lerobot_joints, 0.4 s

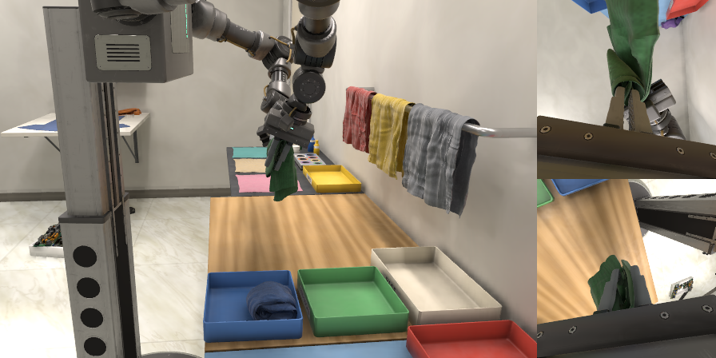R joints 96 18 -125 113 -46 15 -88, 366 -111 274, -36 18 -91, -93 -2 37, 14. L joints 71 30 -130 110 25 10 -150, 376 -28 307, -5 -98 -18, 90 -12 42, 8. Torso joints 942. Base. Camera 362 -1164 537, -1 96 -28, 100 1 1
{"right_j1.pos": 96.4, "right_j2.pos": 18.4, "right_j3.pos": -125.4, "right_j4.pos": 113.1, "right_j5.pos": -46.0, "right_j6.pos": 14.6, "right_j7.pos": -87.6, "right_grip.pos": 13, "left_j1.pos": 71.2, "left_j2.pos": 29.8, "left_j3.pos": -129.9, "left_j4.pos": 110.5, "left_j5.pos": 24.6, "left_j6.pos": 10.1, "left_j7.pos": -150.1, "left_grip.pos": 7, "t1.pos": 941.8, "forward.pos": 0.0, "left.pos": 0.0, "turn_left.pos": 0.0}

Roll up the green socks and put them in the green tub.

{"right_j1.pos": 96.5, "right_j2.pos": 21.4, "right_j3.pos": -126.7, "right_j4.pos": 114.1, "right_j5.pos": -46.2, "right_j6.pos": 14.1, "right_j7.pos": -90.1, "right_grip.pos": 8, "left_j1.pos": 71.1, "left_j2.pos": 29.8, "left_j3.pos": -129.9, "left_j4.pos": 110.5, "left_j5.pos": 24.6, "left_j6.pos": 10.2, "left_j7.pos": -150.1, "left_grip.pos": 8, "t1.pos": 941.8, "forward.pos": 0.0, "left.pos": 0.0, "turn_left.pos": 0.0}
